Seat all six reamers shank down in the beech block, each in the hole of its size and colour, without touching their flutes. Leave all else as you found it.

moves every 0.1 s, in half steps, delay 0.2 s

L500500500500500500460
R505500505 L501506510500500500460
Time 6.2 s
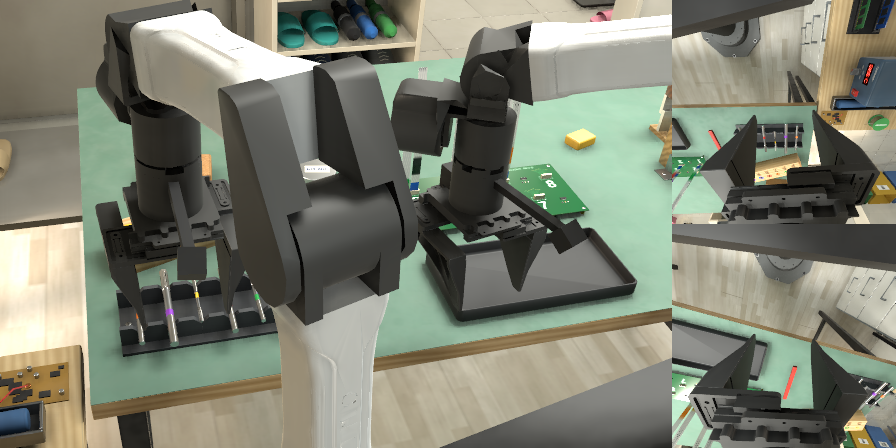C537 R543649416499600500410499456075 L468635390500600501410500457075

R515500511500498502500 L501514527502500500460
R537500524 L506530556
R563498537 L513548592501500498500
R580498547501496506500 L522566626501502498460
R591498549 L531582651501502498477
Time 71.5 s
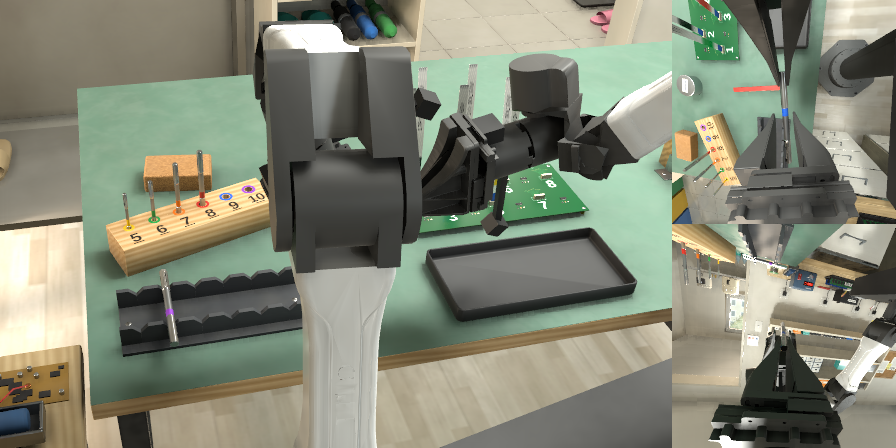C537 R519637438406513468534512407008 L511638437525594523545510411023

hold
R500496498500500498521
hold
hold
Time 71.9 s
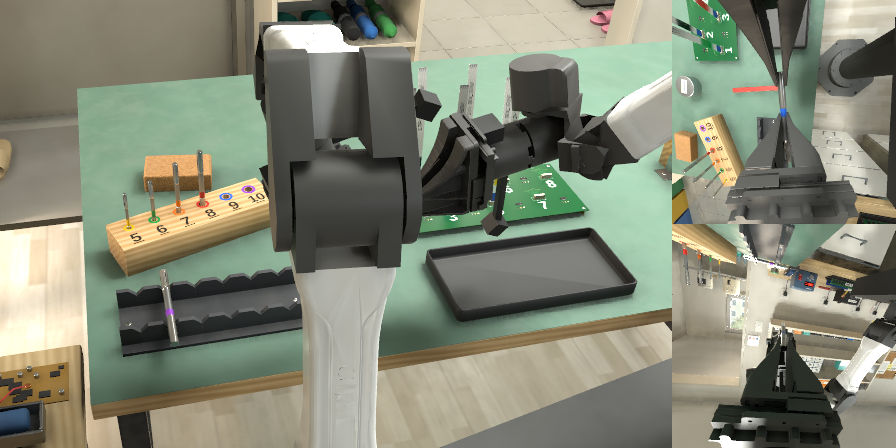C537 R519637438406513468533512406009 L511638437525594523545510411007

R502498500
hold
R511500501500498500500 L489502505502500501500
R523500502 L481502507504504507500
R544502509 L466504519510512516500
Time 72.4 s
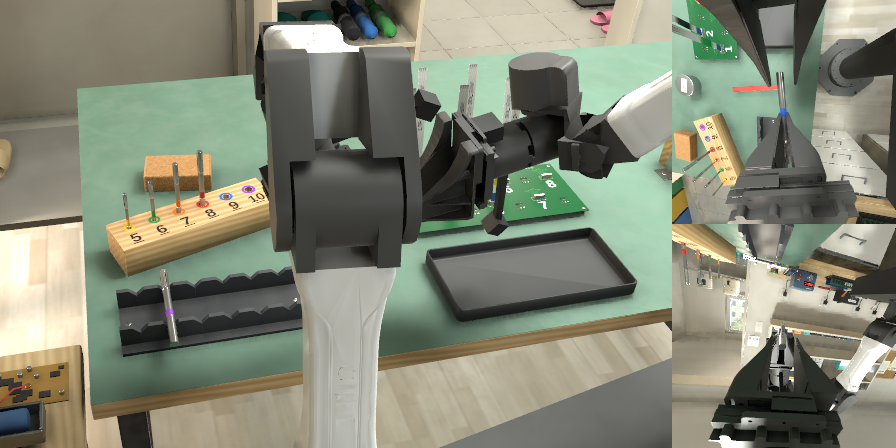C537 R519636438406514468533512406029 L510638437525594523546510411007

R563500519502496501500 L449506536518524530500
R572498525 L431510559528536551500
R571498521 L416514582534550570500
R559500512 L404518601537558588500
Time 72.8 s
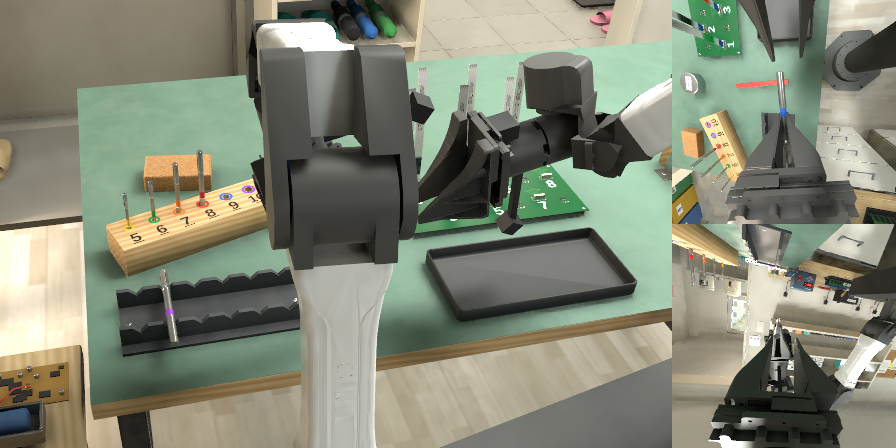C537 R525637441406514470532511406029 L506639439520595525541515410007

R540502504 L394518616536562600500
R524502498 L384516627533560611500
L379510632528556617500
L372506636521548623500
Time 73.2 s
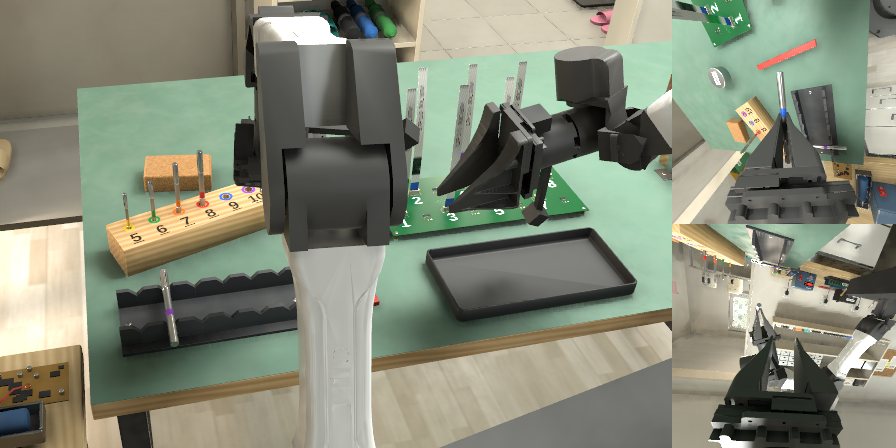C537 R533636445406514469532513406029 L496642452495593538509538408007

L367504640516540626500
L369502639510530626500
L371500634505522623500
L385496616501512609500
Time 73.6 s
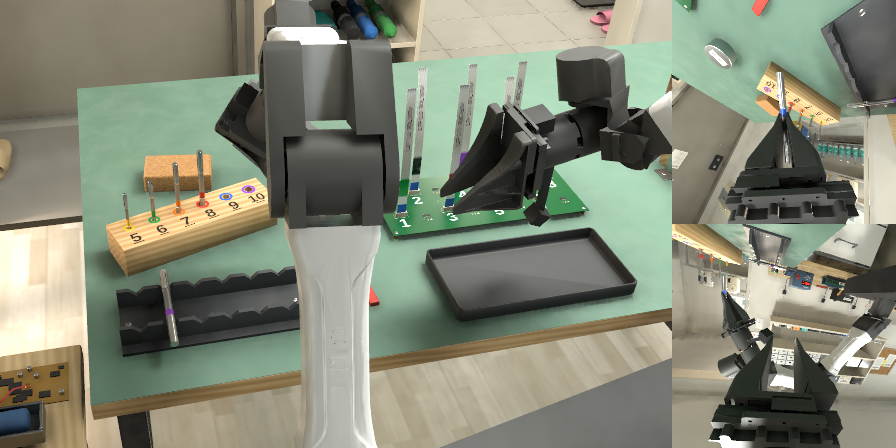C537 R534636445406513468534513407029 L481646470461577551466539414007

L404494593499504591500
L427498562499498566500
L451504535499496546500
L469506516
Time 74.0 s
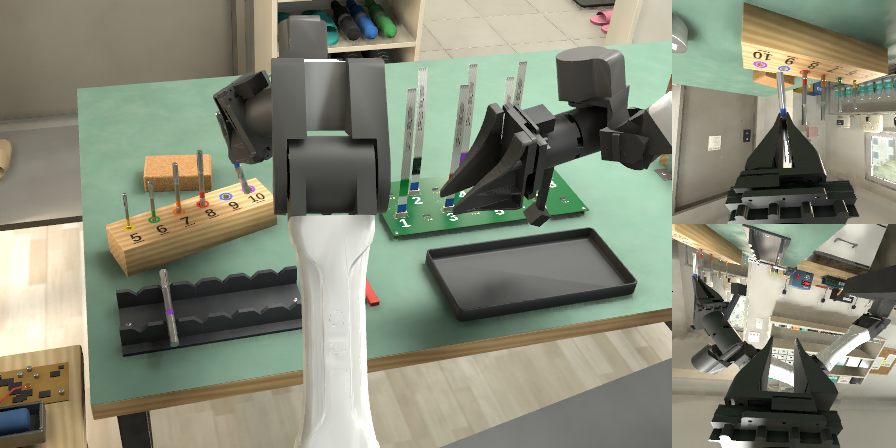C537 R534636444406513468534513407029 L468651486435553555445517418007

L482504509
L489500507
hold
hold
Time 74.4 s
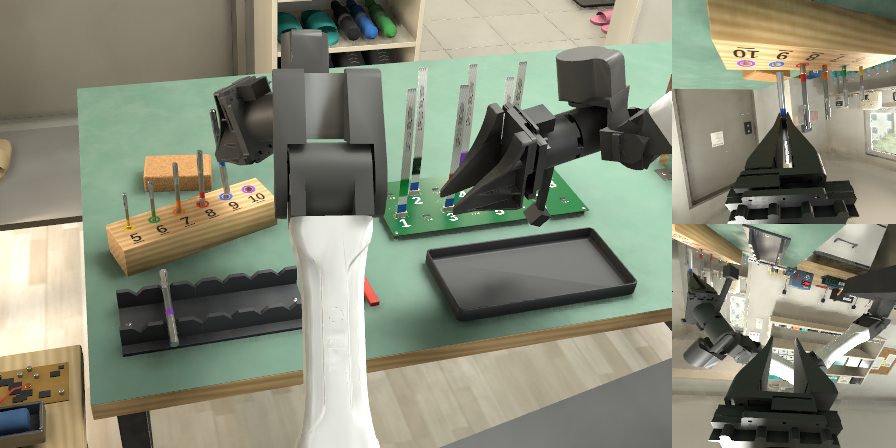C537 R534636444406513468534513407029 L463653488428544553444508418007

hold
L497502503
L499506502
L499512502
L499518502
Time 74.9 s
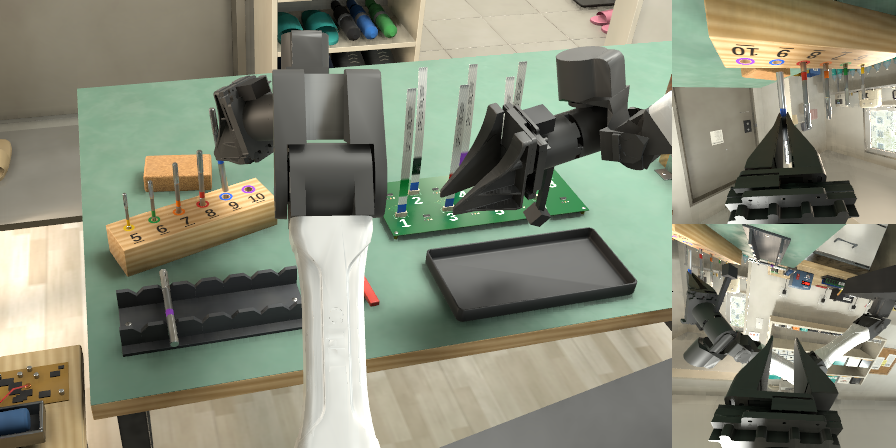C537 R534636444406513468534513407029 L463652489427543554444509417007

L499520502
L497518503
L495514503
L492512502
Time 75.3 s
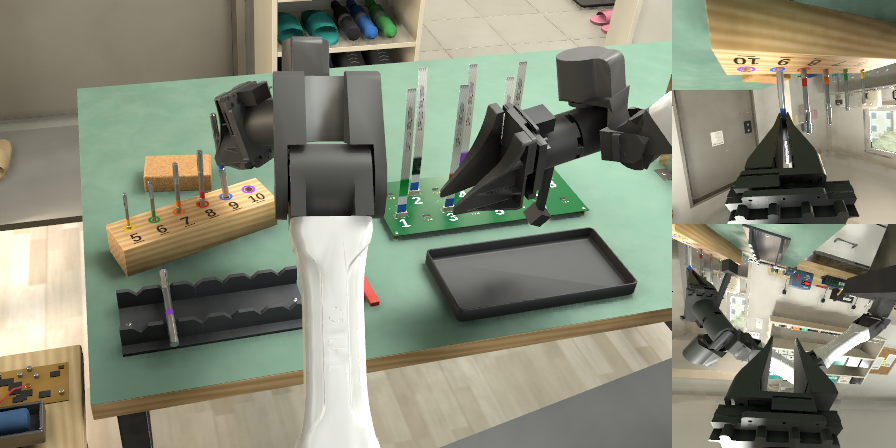C537 R534636444406513468534513407029 L463655489427543553444508417007

L494512500
L496510499
hold
L498506500
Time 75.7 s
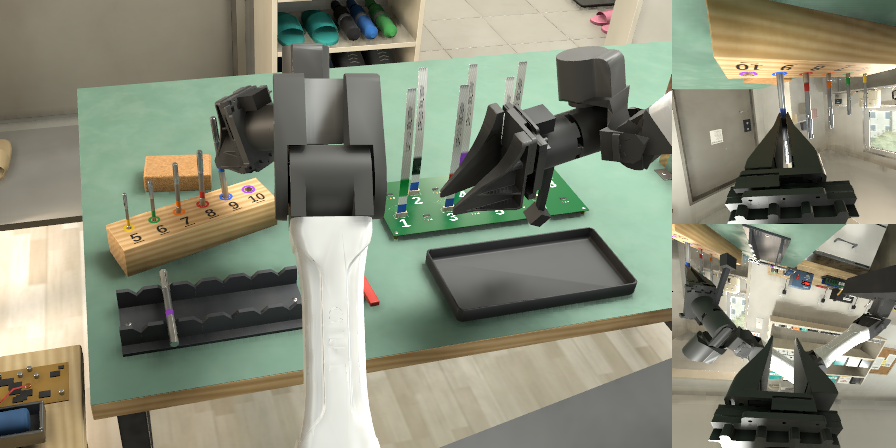C537 R534636444406513468534513407029 L463656489427542554445509417007

hold
hold
L498506499499500502509
L499508496
L503510495499500504500
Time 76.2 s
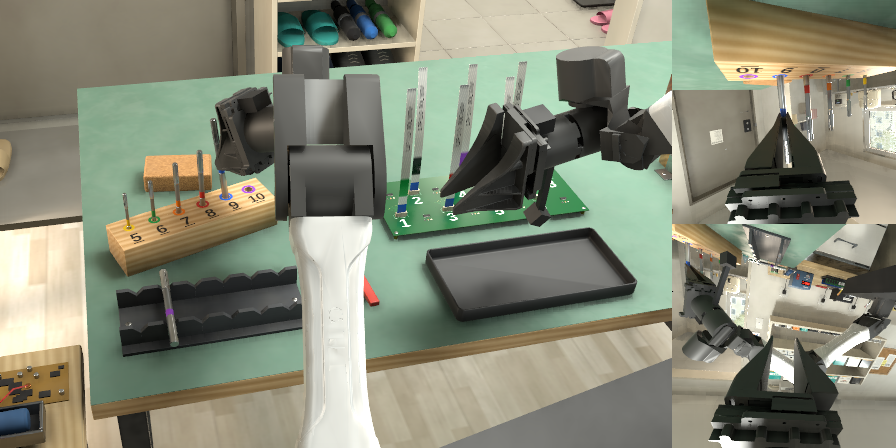C537 R534636444406513468534513407029 L463657489427542554445509417007

L508510492500500506509
L514510490498502507500
L517510487496502507500
L517512487496504507500
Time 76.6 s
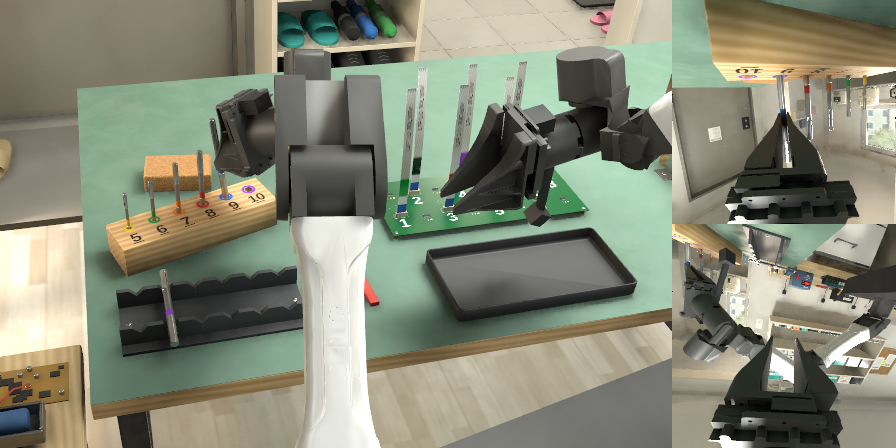C537 R534636444406513468534513407029 L463657489426539554445510417007

L515510488495504505509
hold
L503494495
L501494496497500505500
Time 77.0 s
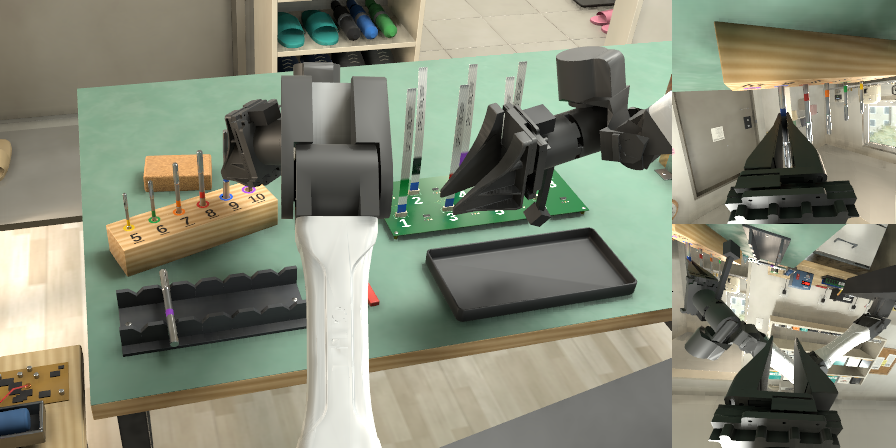C537 R534636444406513468534513407029 L466659488426538555444509418007

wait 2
L499500496
L499506496
L499518494
L498530492497498503500
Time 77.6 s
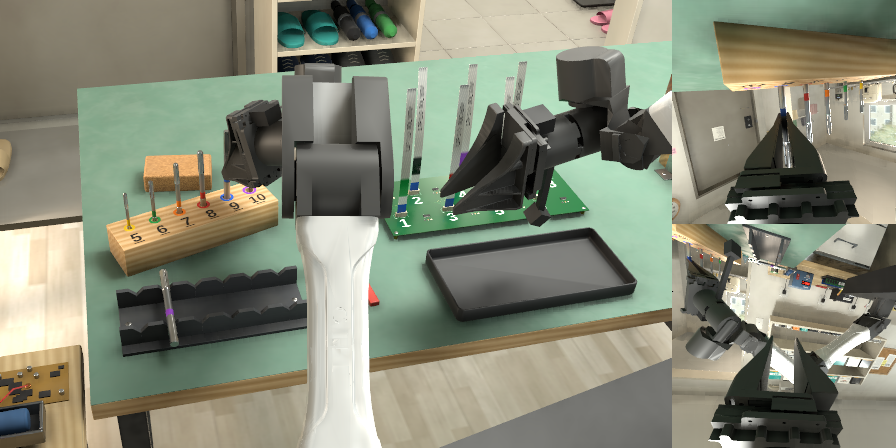C537 R534636444406513468534513407029 L466659488426538555443508418007

L498540490
L498546490
L499542488492500502500
L499538488
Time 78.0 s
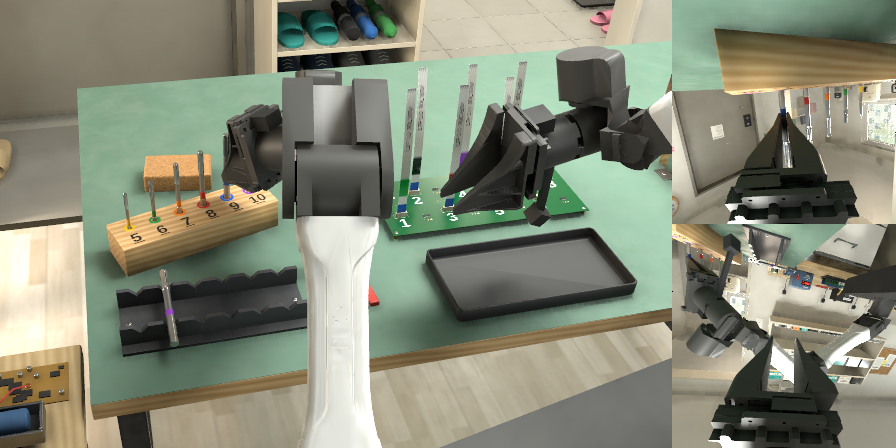C537 R534636444406513468534513407029 L466661488425536555444509418008

hold
hold
L501520489488500501490
L500512492487500499522
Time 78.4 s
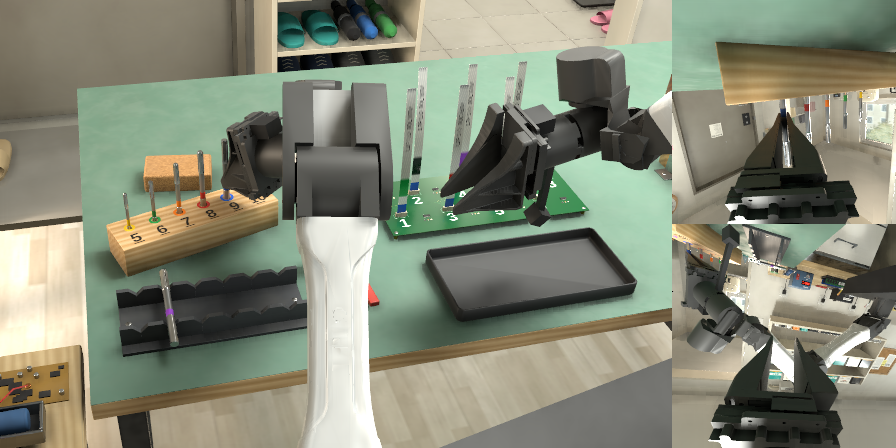C537 R534636444406513468534513407029 L465663488424535555444510417008

hold
L500512492
hold
hold
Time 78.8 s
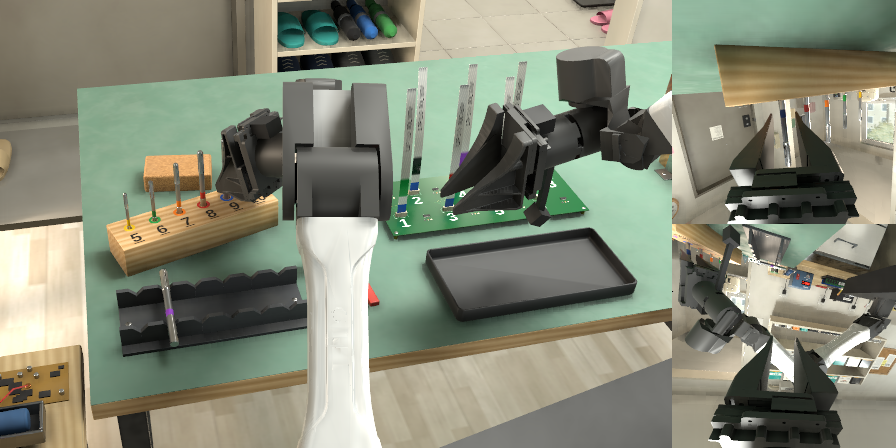C537 R534636444406513468534513407029 L465663488424536554445508417030

hold
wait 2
L507494494498500500500
L514482488498500500495
L524474471489504499500
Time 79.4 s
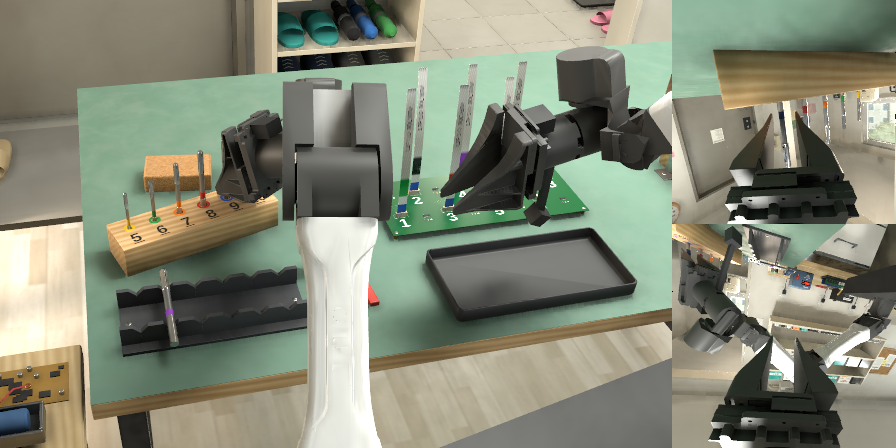C537 R534636444406513468534513407029 L465664487424537553445506417030

L527468452479508497500
L516476428457516493500
L500494403434526486500
L484518380411536475500
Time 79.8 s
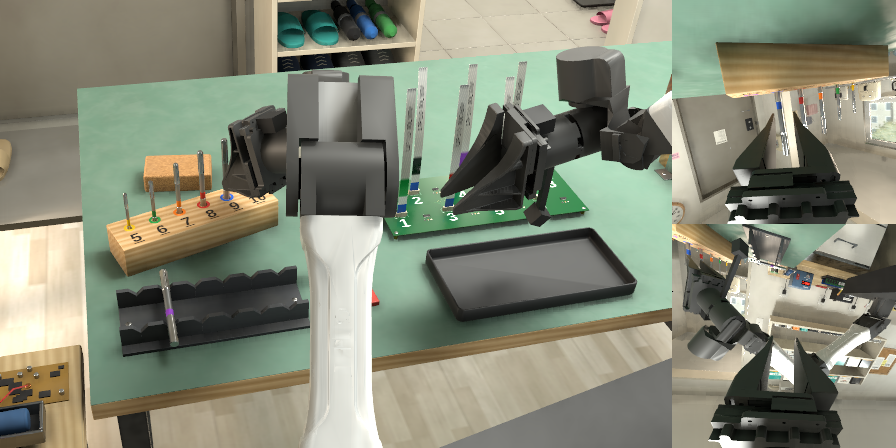C537 R534636444406513468534513407029 L468659484425539554443504418025

L470540359394546463500
L470552343386552449500
L476558327384556433500
L484558316390558419500
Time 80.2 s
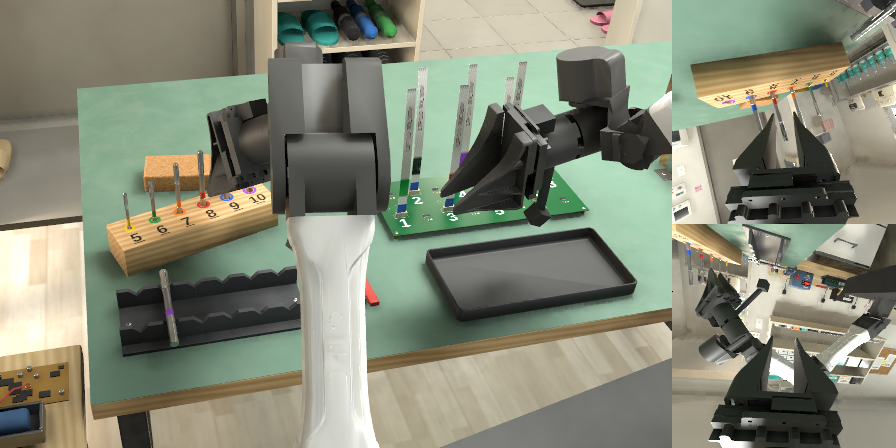C537 R534636444406513468534513407029 L462657472435561546434484427025

L492560310402556408500
L506554321418550405500
L519544349438542413500
L530536391457532430500
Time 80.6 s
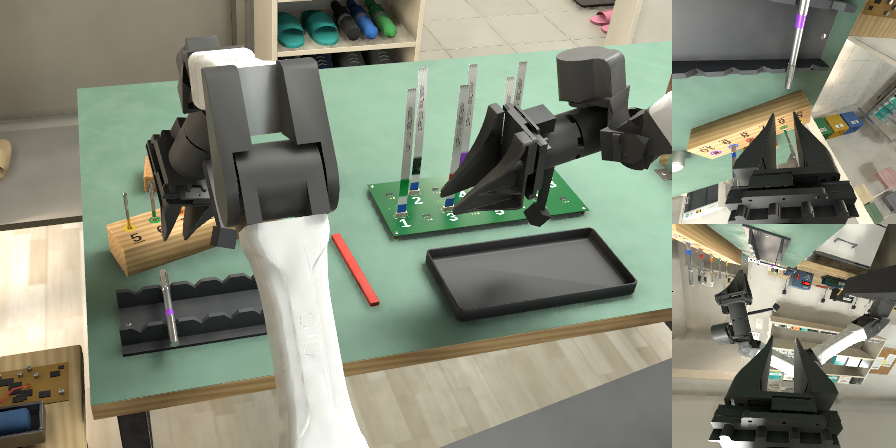C537 R534636444406513468534513407029 L452664452466591522415480451025

L533528429475522451500
L529518461
L520510480
L513506493498506490500
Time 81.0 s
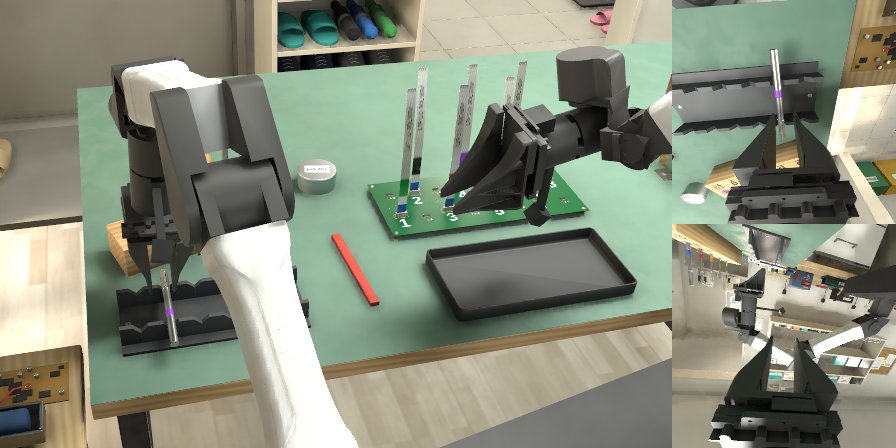C537 R534636444406513468534513407029 L453670436497600503406499465025

hold
hold
L502510500
L499516502501502498500
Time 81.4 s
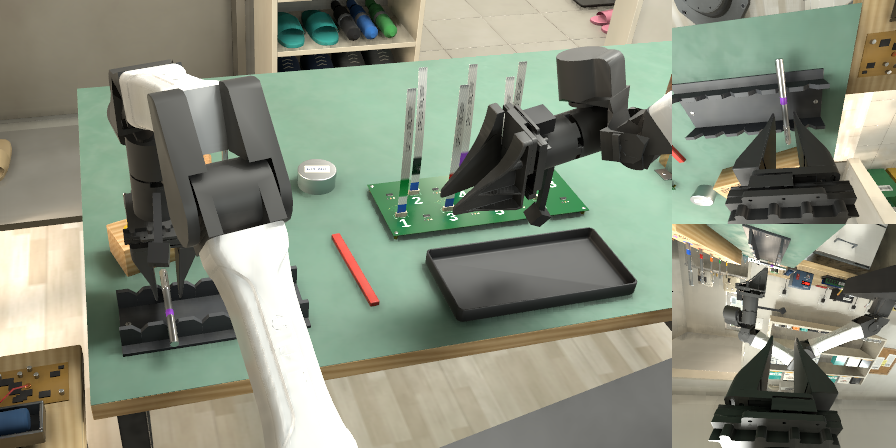C537 R534636444406513468534513407029 L454670435502600502406502467025

L497524505
L496528507504502499500
L496528507
L494524508
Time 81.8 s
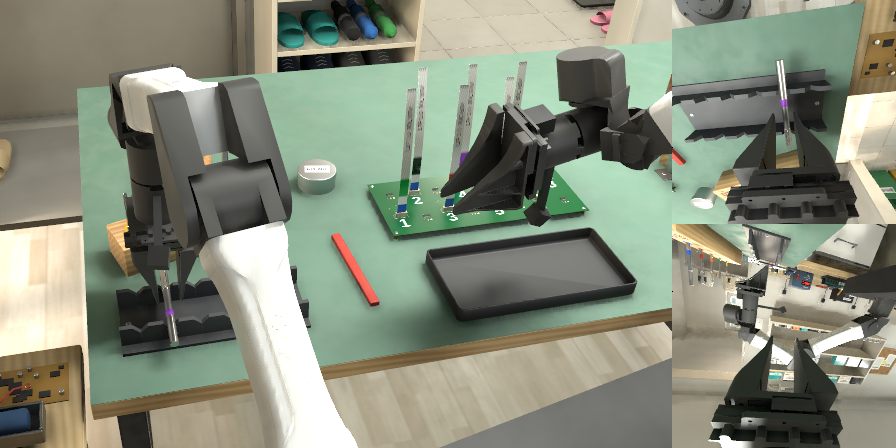C537 R534636444406513468534513407029 L454672435503600502406503467025

hold
L496512507
hold
hold
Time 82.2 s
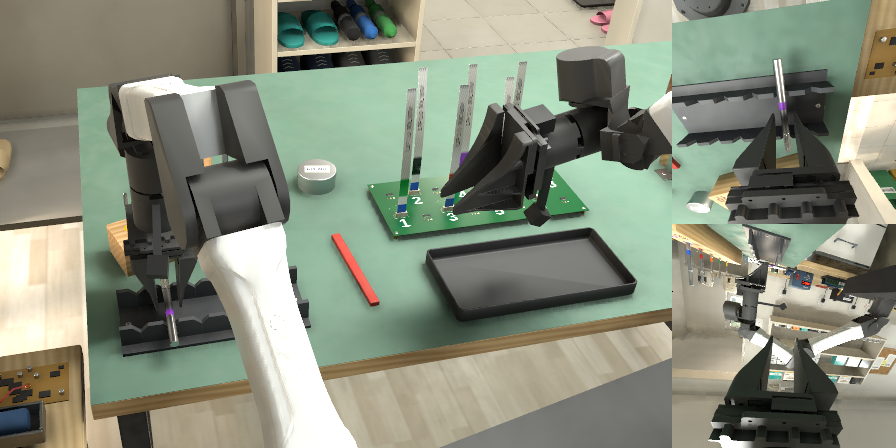C537 R534636444406513468534513407029 L453674435502600503406503467025

L500506502500502500475
hold
hold
hold
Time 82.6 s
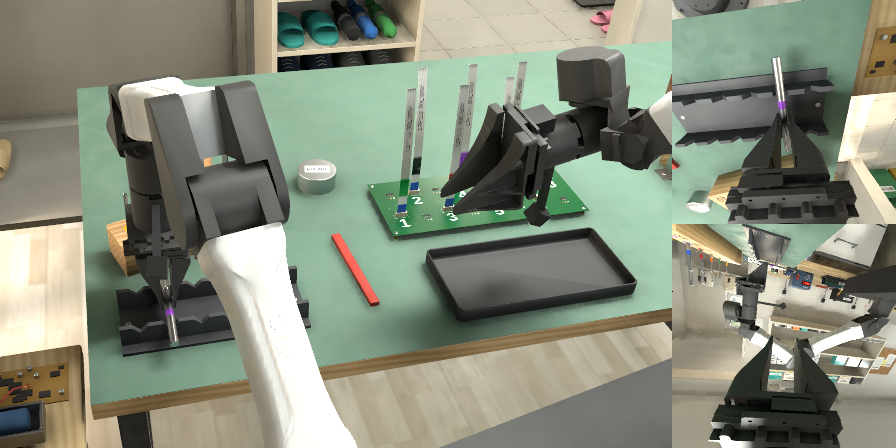C537 R534636444406513468534513407029 L453675436502600503406503467008

L500502502
L499490504502502501500
L501472510505502505500
L504456524512500515500
L509440543522498529500
L518432572537494546500
L522428602552488559500
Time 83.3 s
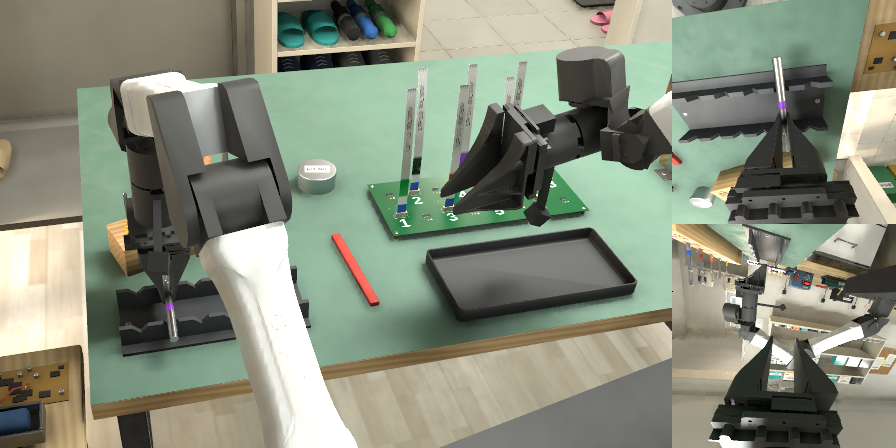C537 R534636444406513468534513407029 L454671437500600506405502468008

L524424632571482568500
L521418656587476573500
L523412672602470569500
L522404680613466562500
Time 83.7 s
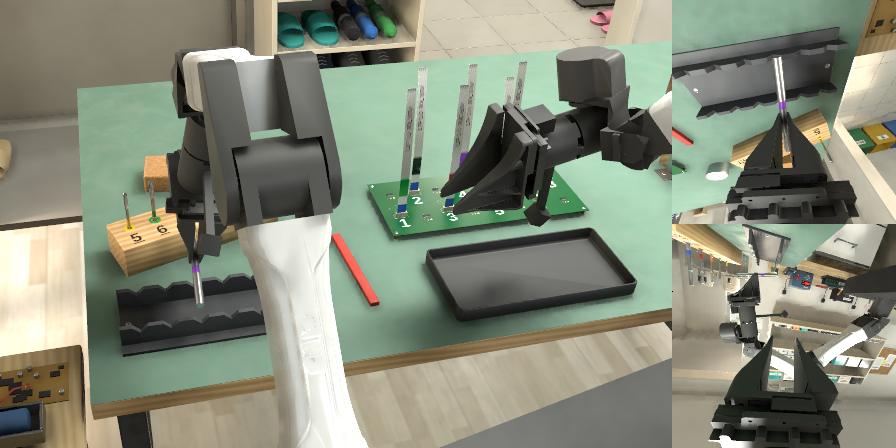C537 R534636444406513468534513407029 L462662447478594524407486467008

L525400684620462550500
L526396681626462540500
L523394672625462528500
L513400656616466518500
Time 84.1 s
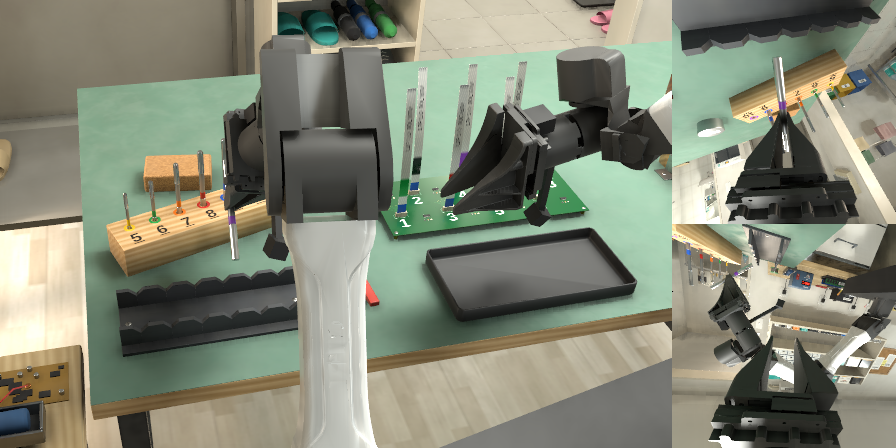C537 R534636444406513468534513407029 L470656467452568556415480452008

L497422631598472510500
L481444604578478505500
L474468577
L477486554
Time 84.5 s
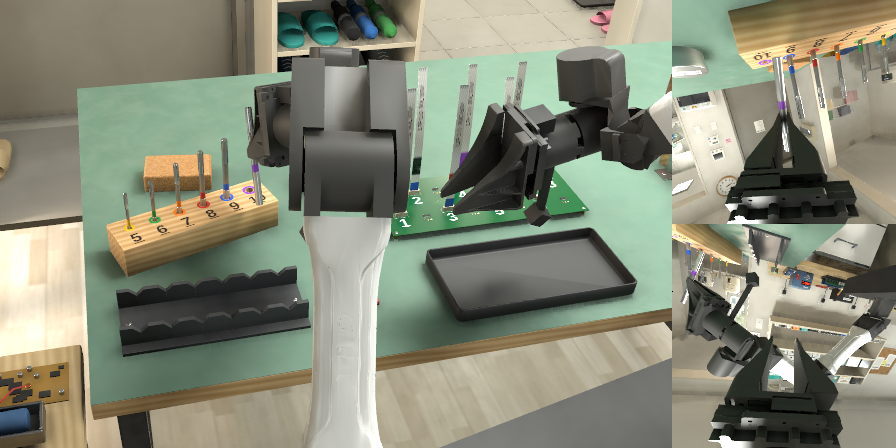C537 R534636444406513468534513407029 L474648488440533573423499437008

L482494534
L487496520
L492494510512498499500
hold
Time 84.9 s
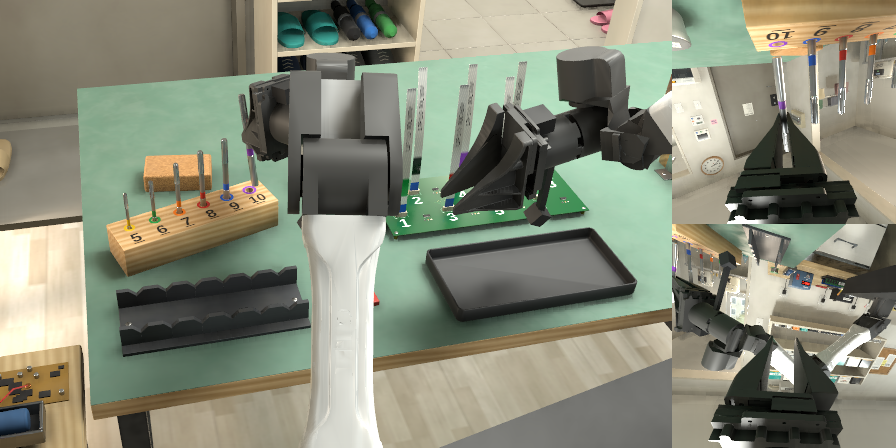C537 R534636444406513468534513407029 L471648495437522574425508434008

hold
L497492505
hold
L497496505
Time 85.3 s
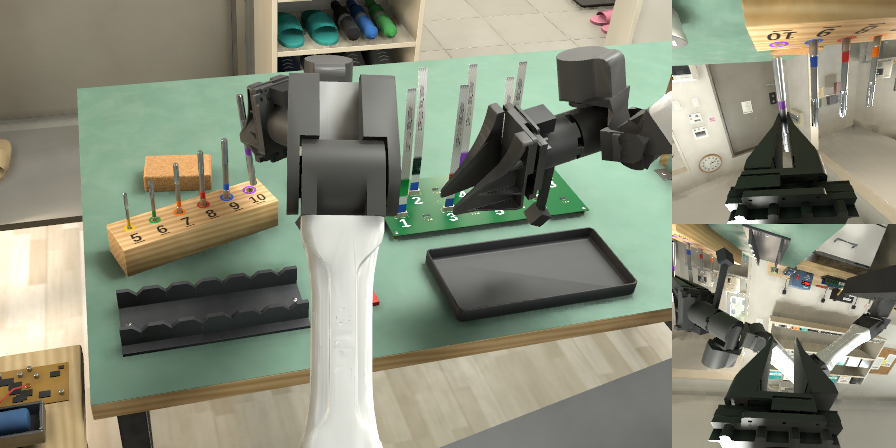C537 R534636444406513468534513407029 L471648496436520574426509434008

L495502503
L492510502504500499500
L492518500
L494520501
L497520503504502499500
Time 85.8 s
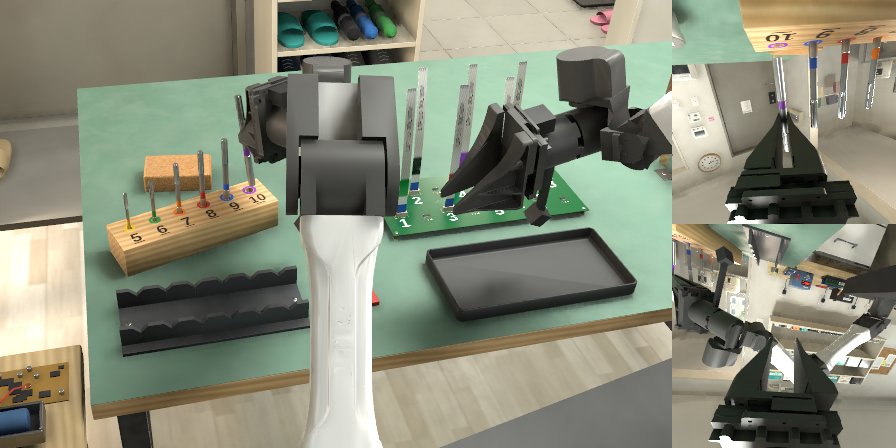C537 R534636444406513468534513407029 L470649496436520574426509434008

L499514504
L497510505
L497510503
L496510501
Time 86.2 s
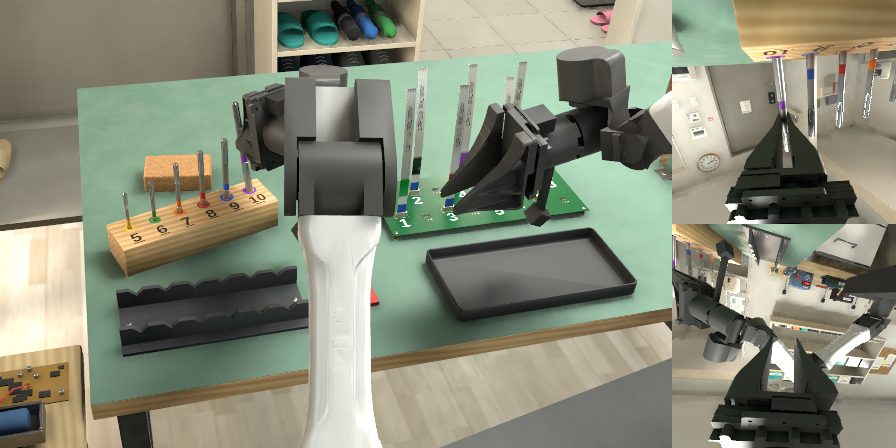C537 R534636444406513468534513407029 L469651495436520575426510434008

L496508501
hold
hold
L498508499498500500509
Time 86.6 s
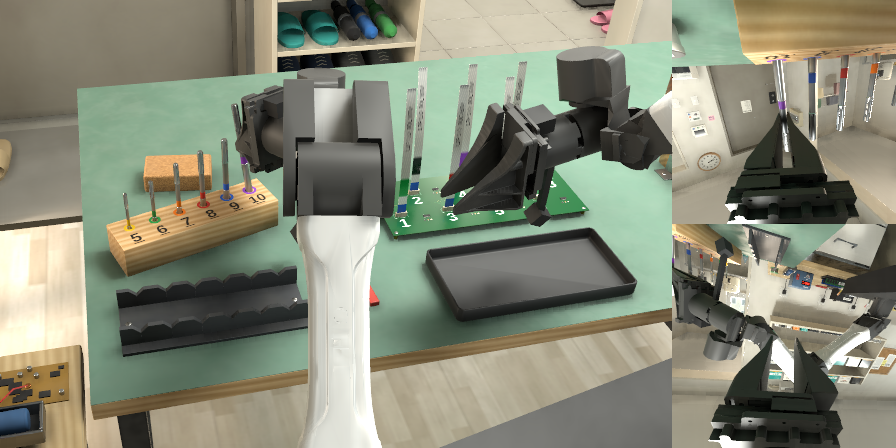C537 R534636444406513468534513407029 L469652496437520575425511434008

L499510496
L502514491496500499500
L505516488496500499509
L510518481493500498500
L514520476489498499500
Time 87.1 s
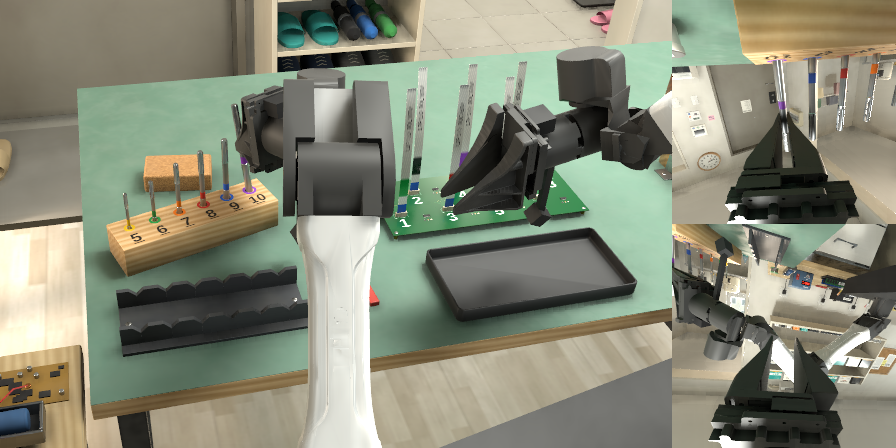C537 R534636444406513468534513407029 L469652496437519575425511434008

L514522474487498499509
L513522472485496500500
L508522475
L503518479
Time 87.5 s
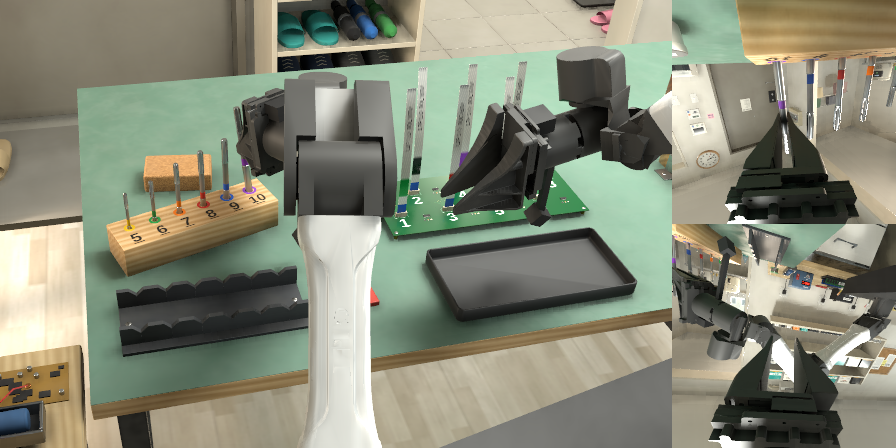C537 R534636444406513468534513407029 L471652494437519576425512435009

hold
hold
hold
L493514489494494500500
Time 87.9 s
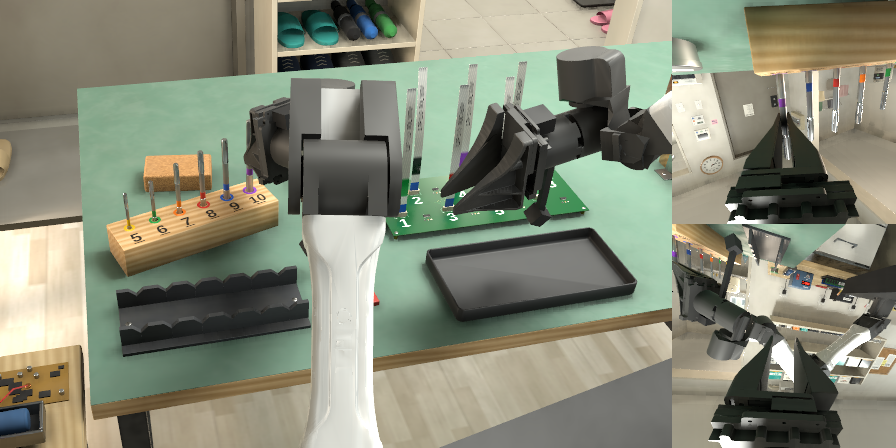C537 R534636444406513468534513407029 L473655492438522575425510435009

L491526490
L489540488491494498500
L489554488489494499500
L490556486487496497500
L490552486485496498500
L492542484
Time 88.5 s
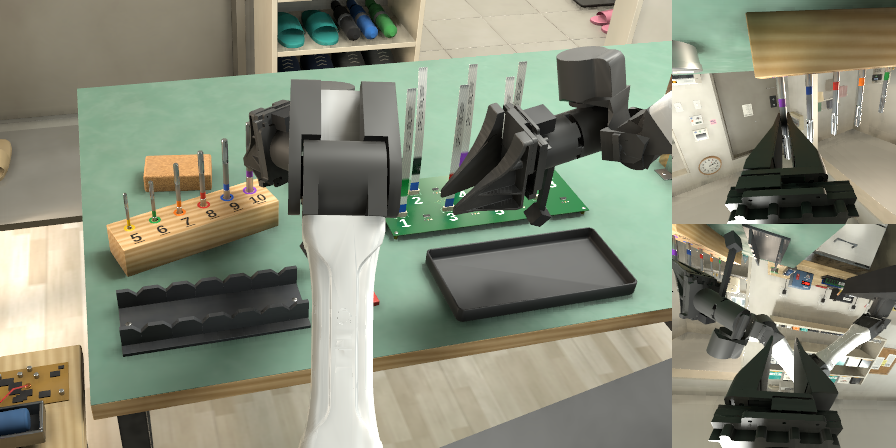C537 R534636444406513468534513407029 L472657492437523574426510434009

hold
L494538483
hold
L494536483485496500490
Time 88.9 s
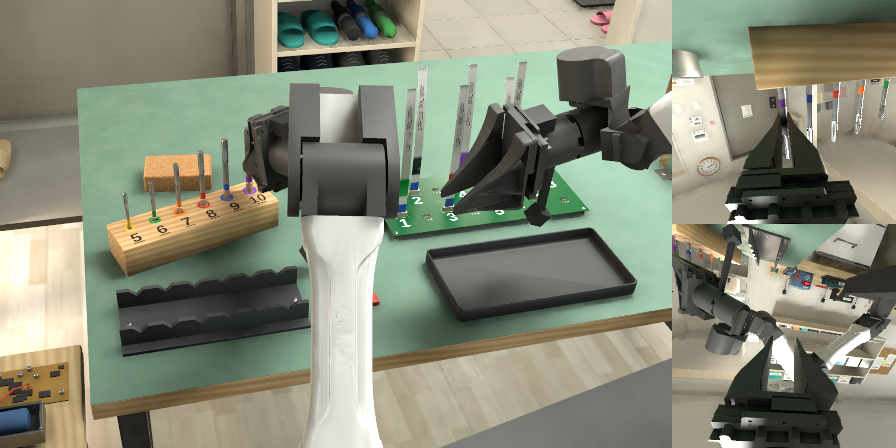C537 R534636444406513468534513407029 L472659493437523574426511434008

L494528485
L493522487485496500522
L493520489
hold
L496512493
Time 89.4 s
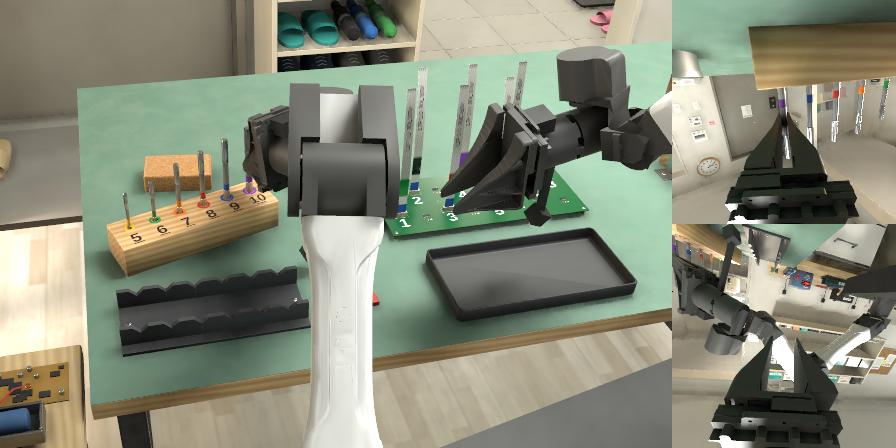C537 R534636444406513468534513407029 L472659493437524574426510433017

hold
hold
hold
hold
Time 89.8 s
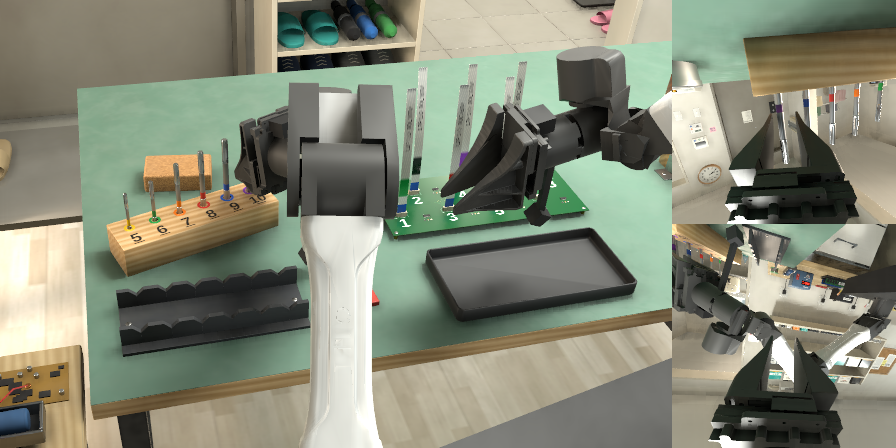C537 R534636444406513468534513407029 L471660492436527572426508433030

L501496487
L508480475500498498509
L520454449
L531428426501496498500
L542412407501496498500
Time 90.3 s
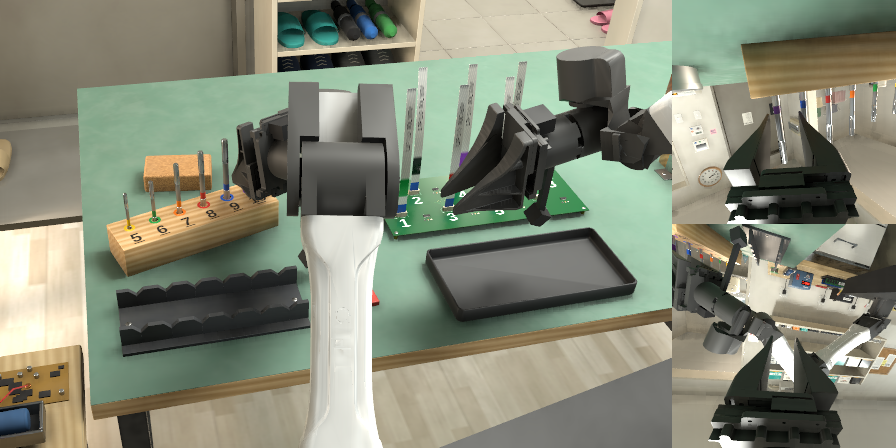C537 R534636444406513468534513407029 L472660490437528572426507433039

L545412395499496496500
L537430404
L525454421495496497500
L513480447
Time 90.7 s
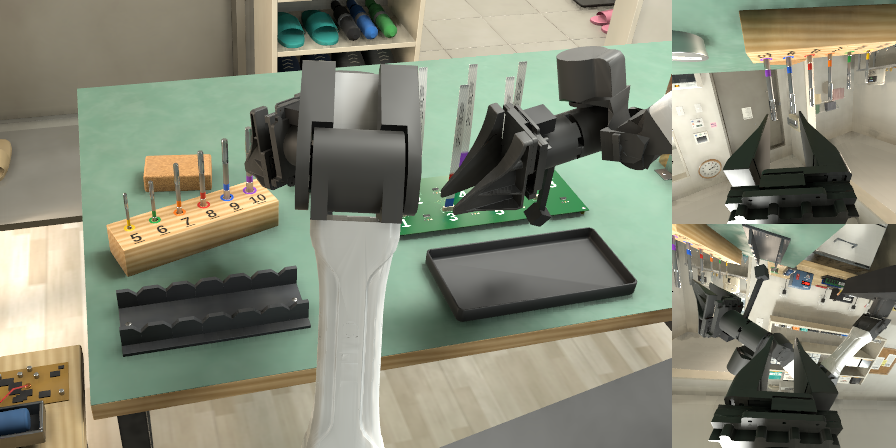C537 R534636444406513468534513407029 L479646478437527573426509433039

hold
hold
hold
hold
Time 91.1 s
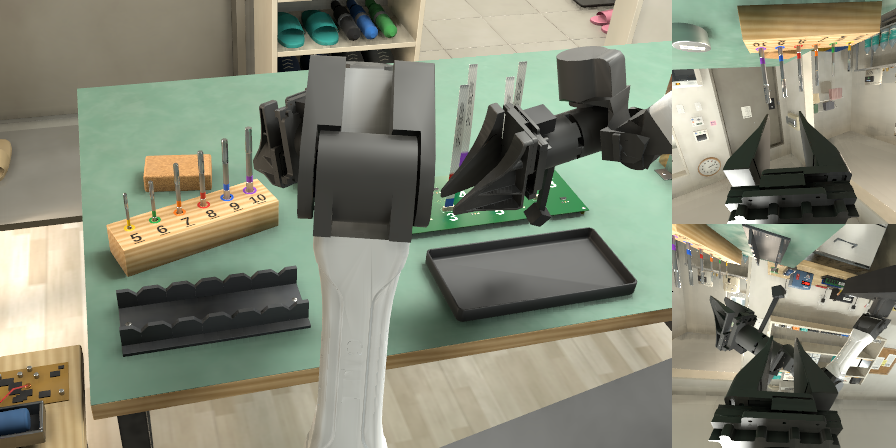C537 R534636444406513468534513407029 L482641470437529573426509433039

L499502494
hold
hold
hold
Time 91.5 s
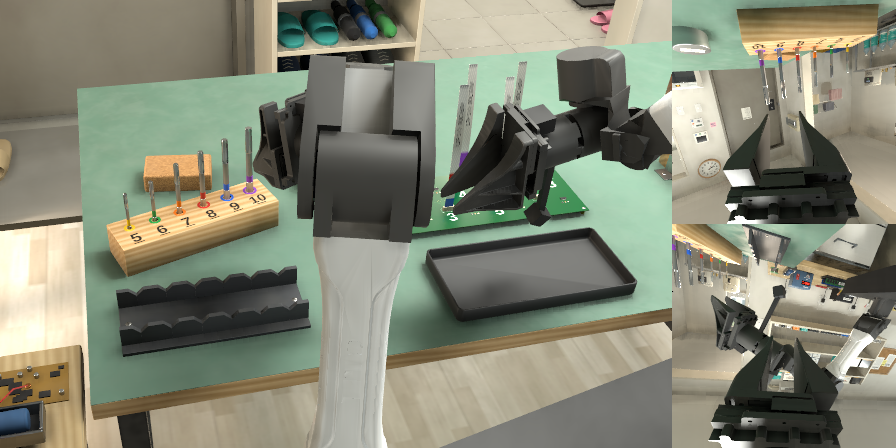C537 R534636444406513468534513407029 L482642470437529572426508433039

hold
hold
hold
hold
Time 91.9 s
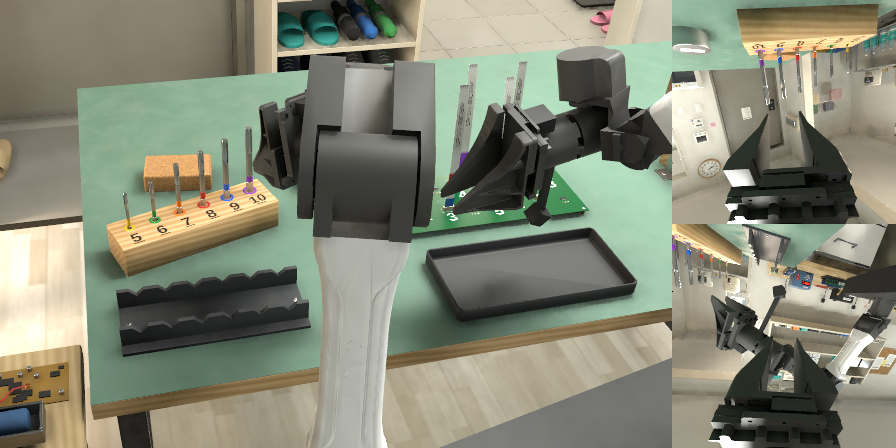C537 R534636444406513468534513407029 L482642470437529572426508433039

done
